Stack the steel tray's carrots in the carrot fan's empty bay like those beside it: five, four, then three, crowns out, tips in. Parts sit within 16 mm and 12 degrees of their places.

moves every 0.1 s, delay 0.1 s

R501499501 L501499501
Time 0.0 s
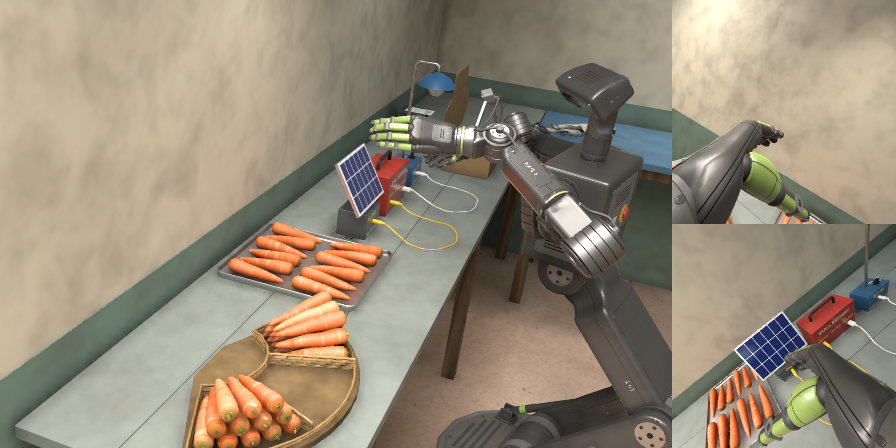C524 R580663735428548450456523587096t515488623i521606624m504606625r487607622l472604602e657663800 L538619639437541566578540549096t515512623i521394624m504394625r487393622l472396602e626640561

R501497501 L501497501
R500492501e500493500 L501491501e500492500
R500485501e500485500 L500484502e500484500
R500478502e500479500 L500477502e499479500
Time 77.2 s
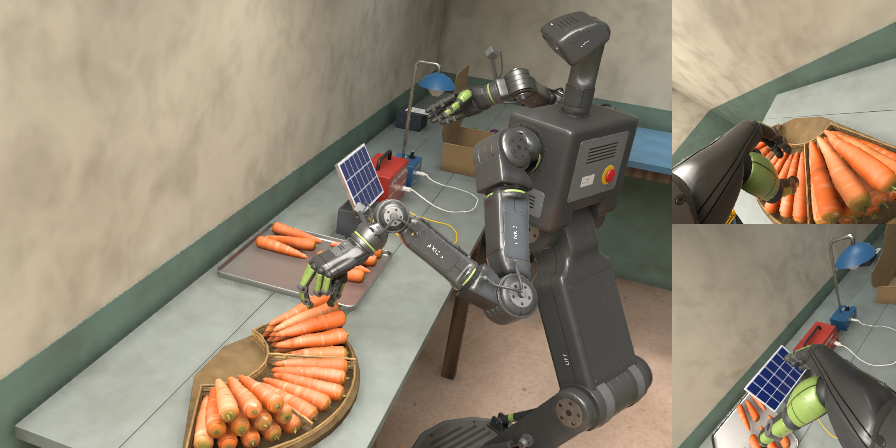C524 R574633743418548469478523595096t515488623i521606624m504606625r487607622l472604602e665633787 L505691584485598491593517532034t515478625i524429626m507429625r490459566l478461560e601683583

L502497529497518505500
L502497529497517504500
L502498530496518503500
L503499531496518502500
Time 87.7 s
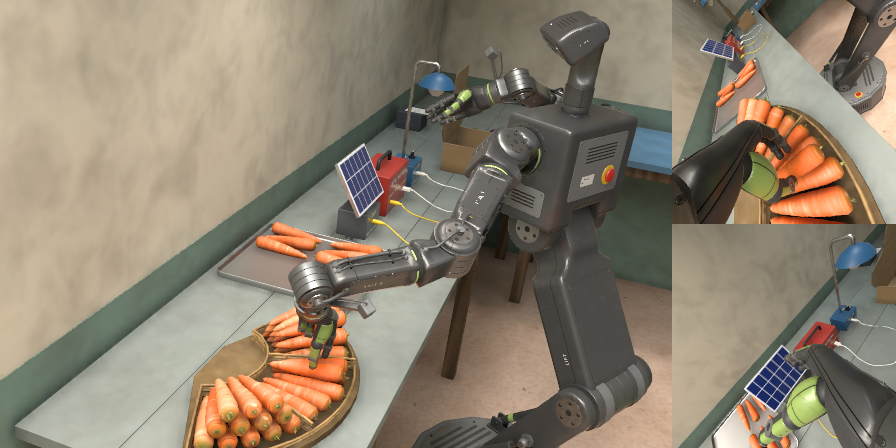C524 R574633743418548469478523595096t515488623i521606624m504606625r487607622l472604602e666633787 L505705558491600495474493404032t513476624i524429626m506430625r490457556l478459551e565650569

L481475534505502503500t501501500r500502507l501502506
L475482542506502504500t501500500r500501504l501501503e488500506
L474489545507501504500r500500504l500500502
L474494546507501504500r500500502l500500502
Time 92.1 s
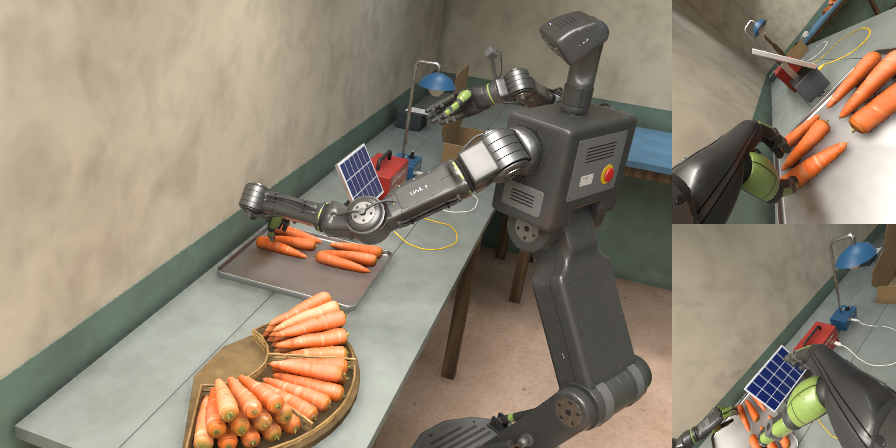C524 R574633743418548469478523595096t515488623i521606624m504606625r487607622l472604602e665633787 L475711704497593536461533414034t515478624i524429626m506429625r490460566l479461559e530668633

L500517505
L500520506
L500517505
L501514504
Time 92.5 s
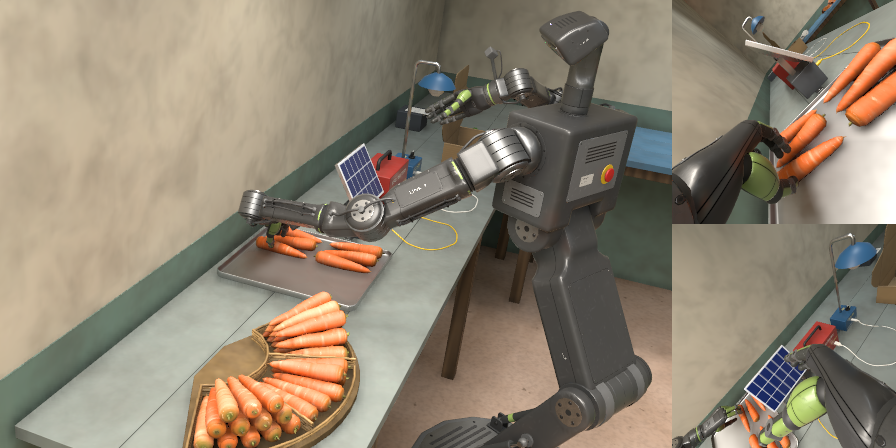C524 R574633743418548469478523595096t515488623i521606624m504606625r487607622l472604602e665633787 L474719706498593536461533414034t515478624i524429626m506429625r490460566l479461559e529668639

L501511502
L502505501
hold
hold
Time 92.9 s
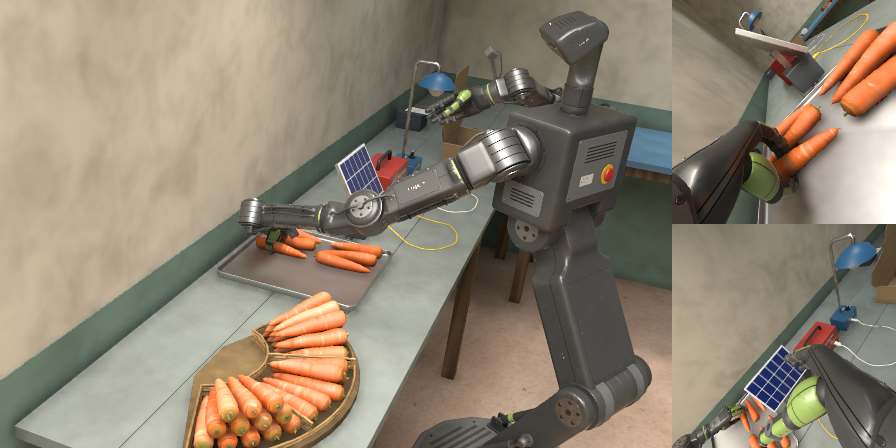C524 R574633743418548469478523595096t515488623i521606624m504606625r487607622l472604602e665633787 L474723707497593536461533414033t515477624i524429626m506429625r490460566l479461559e529668642

Lt501495500i500506500m500505500
hold
Li500506500m500505500
Lt500500499i500502500m500501500
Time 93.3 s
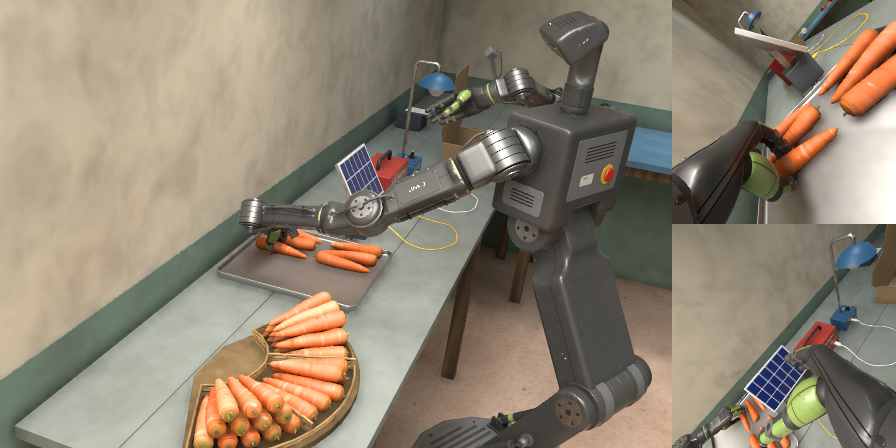C524 R574633743418548469478523595096t515488623i521606624m504606625r487607622l472604602e665633787 L474723707497593536461532414027t515475625i524433626m506432626r490460566l479461559e529668642

Lt500494499i500503499m500503499r500500499
Lt501488497i499505498m500506497r500500497l500500497
L501497499t501484496i499507498m500507497
L502486499500499499500r500500497
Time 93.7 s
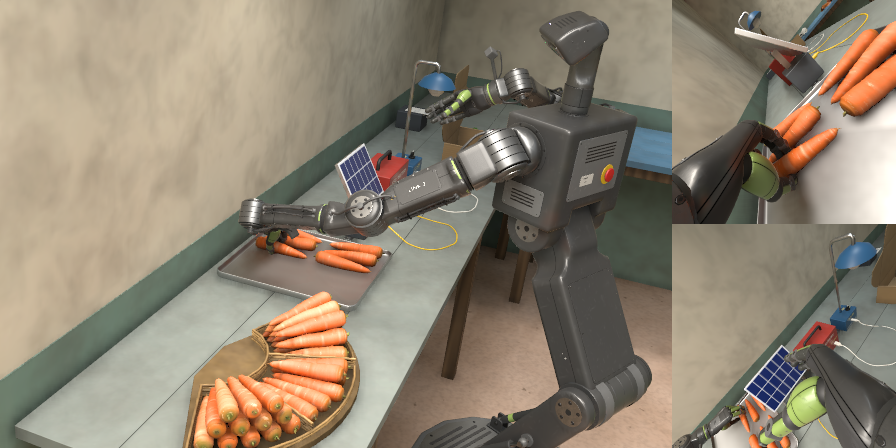C524 R574633743418548469478523595096t515488623i521606624m504606625r487607622l472604602e665633787 L474723707497593536461532414025t515474624i524434625m507433625r490460564l479461557e529668642

L501473499499496498500r500500497l501500498e499499481
L501465496499491497500i499507498m499507498r500500497l501499498
L502463491499486495500r500500497l501499498
L502464485498482495500r500500497l500500498
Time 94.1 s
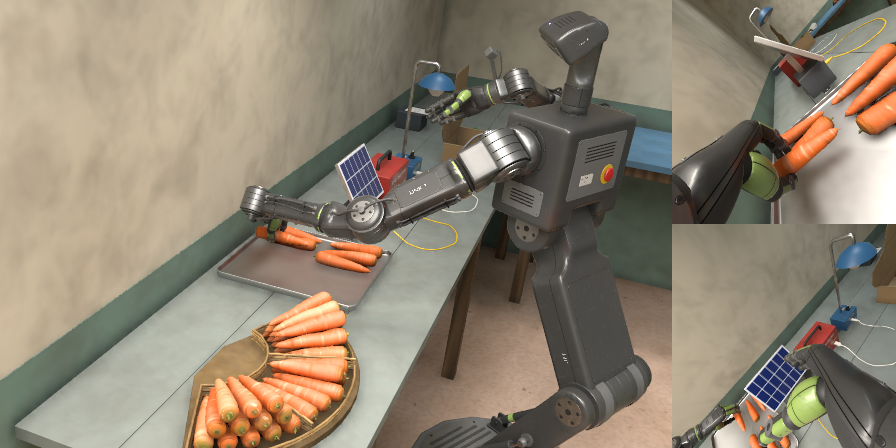C524 R574633743418548469478523595096t515488623i521606624m504606625r487607622l472604602e665633787 L474710705498594534474533409025t515473624i523434625m506432625r491460560l479460555e530668630

L502467480498481495500
L503473474498481496500r500499498l500500498
L503479469497481498500
L503485466497481499500
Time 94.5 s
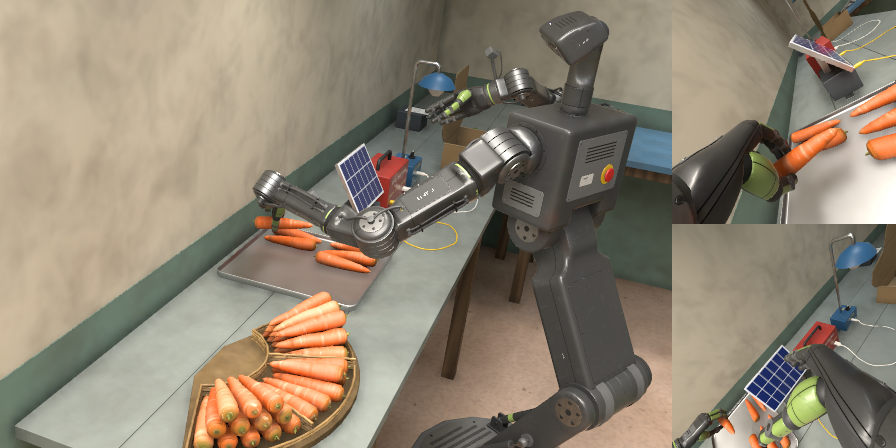C524 R574633743418548469478523595096t515488623i521606624m504606625r487607622l472604602e665633787 L475699693494595529502530405025t515473624i523434625m506433625r491459558l479460552e534665609

L504490465497481499500r499499499l500499499e510477454
L504494465497481500500
L504496465497482501500
L504497465497482502500r500499499l500499499e518485468
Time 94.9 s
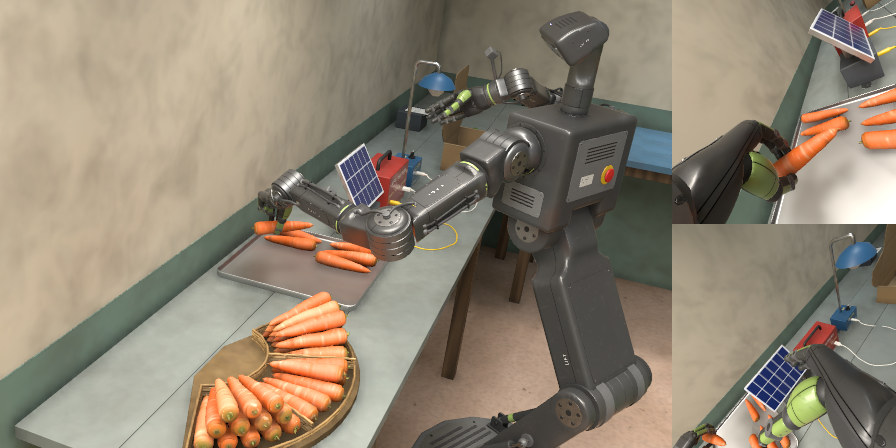C524 R574633743418548469478523595096t515488623i521606624m504606625r487607622l472604602e666633787 L476697678486596523529526408025t515473624i523434625m506433625r490459557l478459552e540654590

L504497465496481502500e522497474
L504498465497481502500e525506478
L503498464497481503500
L503498463498481503500
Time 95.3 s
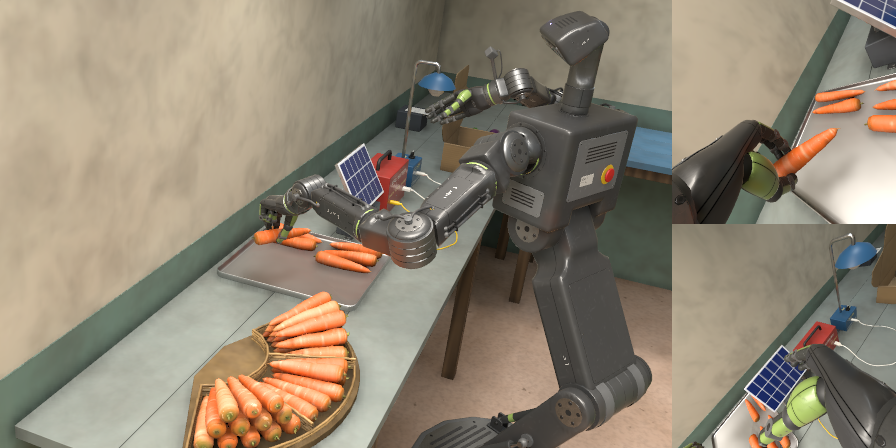C524 R574633743418548469478523595096t515488623i521606624m504606625r487607622l472604602e666633787 L477696665479597515549524416025t515473624i523434625m506433625r490458556l478458551e547654583

L502497463498481503500
L502498463499481503500
L503497463499480503500
L504498462500480503500
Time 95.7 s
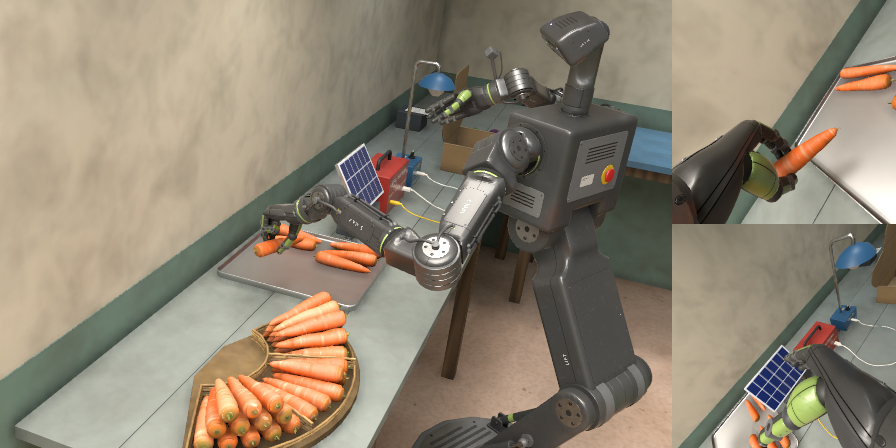C524 R574633743418548469478523595096t515488623i521606624m504606625r487607622l472604602e666633787 L477695647471595505572526436025t515473624i523434625m506433625r490458556l478458551e564665577

L504498463501481503500
L505499463501481501500
L505498463502481500500
L506498463503481500500
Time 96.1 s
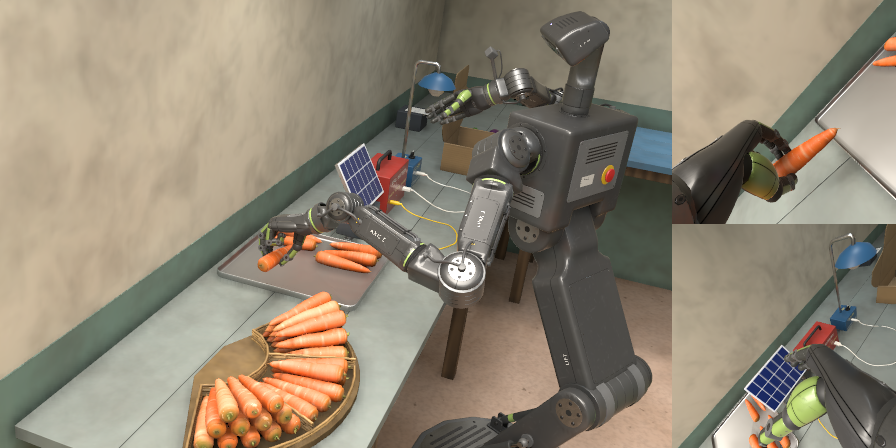C524 R574633743418548469478523595096t515488623i521606624m504606625r487607622l472604602e666633787 L479695632468595499585528456025t515473624i523434625m506433625r490458556l478458551e573671577

L507499463503481499500
L507499463504482497500
L507499464505482496500
L508499465505482495500
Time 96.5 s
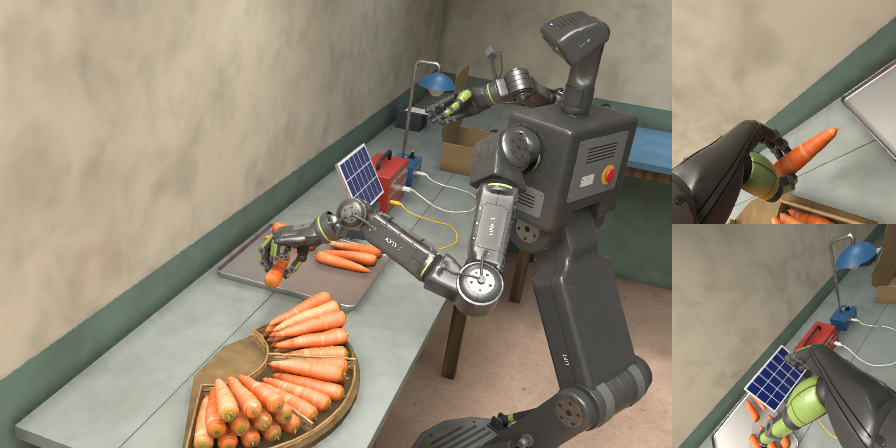C524 R574633743418548469478523595096t515488623i521606624m504606625r487607622l472604602e666633787 L482695616471596497595528483025t515473624i523434625m506433625r490458556l478458551e582676578

L509499466505482494500e508502500
L509500467505483493500e505499498
L508500467505484492500
L508500468505484492500
